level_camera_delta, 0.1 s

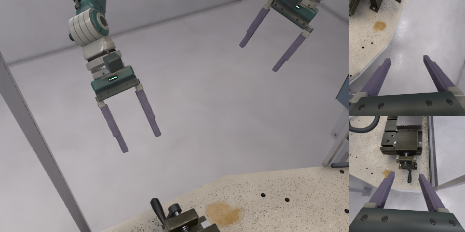R -71 514 388, 39 73 -56, -89 13 -44, 59. L 191 462 584, -42 90 -9, -77 -30 56, 80. Camera 1621, 0 76 66, 100 1 0

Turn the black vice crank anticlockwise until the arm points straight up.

R500523500 L500523500
